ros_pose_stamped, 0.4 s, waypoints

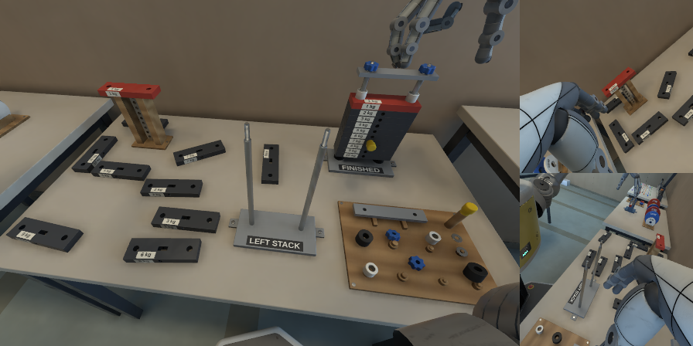R 413 -337 383, -33 1 -94, 29 95 -9, 93, tips 10 -3 134, 26 106 136, 6 107 135, -11 43 71. L 532 420 374, 0 0 -100, -91 42 0, 104, tips 9 10 133, 25 -112 135, 7 -113 135, -11 -113 131. Base. Head -11 47. Camera 132 -15 501, 67 -13 -73, -19 -98 0
right_pose: {position: {x: 0.4135, y: -0.3366, z: 0.3825}, orientation: {x: -0.154, y: -0.974, z: 0.019, w: 0.165}}
right_gripper: {position: 0.0931}
right_thumb: {thumb_x: 0.0098, thumb_y: -0.0028, thumb_z: 0.1342}
right_index: {index_x: 0.0258, index_y: 0.1058, index_z: 0.1361}
right_middle: {middle_x: 0.0064, middle_y: 0.1072, middle_z: 0.1353}
right_ring: {ring_x: -0.0108, ring_y: 0.0431, ring_z: 0.0712}
left_pose: {position: {x: 0.5325, y: 0.4197, z: 0.3736}, orientation: {x: 0.537, y: -0.844, z: 0.002, w: 0.001}}
left_gripper: {position: 0.1037}
left_thumb: {thumb_x: 0.0088, thumb_y: 0.0100, thumb_z: 0.1331}
left_index: {index_x: 0.0249, index_y: -0.1124, index_z: 0.1348}
left_middle: {middle_x: 0.0065, middle_y: -0.1126, middle_z: 0.1353}
left_ring: {ring_x: -0.0113, ring_y: -0.1132, ring_z: 0.1313}
base: {forward: 0.0000, left: 0.0000, turn_left: 0.000}
head: {pan: -0.192, tilt: 0.822}

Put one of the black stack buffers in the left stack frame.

right_pose: {position: {x: 0.3893, y: -0.3198, z: 0.2967}, orientation: {x: -0.087, y: -0.978, z: 0.013, w: 0.191}}
right_gripper: {position: 0.0623}
right_thumb: {thumb_x: 0.0129, thumb_y: 0.0132, thumb_z: 0.1339}
right_index: {index_x: 0.0257, index_y: 0.0892, index_z: 0.1353}
right_middle: {middle_x: 0.0064, middle_y: 0.0897, middle_z: 0.1353}
right_ring: {ring_x: -0.0108, ring_y: 0.0431, ring_z: 0.0711}
left_pose: {position: {x: 0.5326, y: 0.4197, z: 0.3735}, orientation: {x: 0.537, y: -0.844, z: 0.002, w: 0.001}}
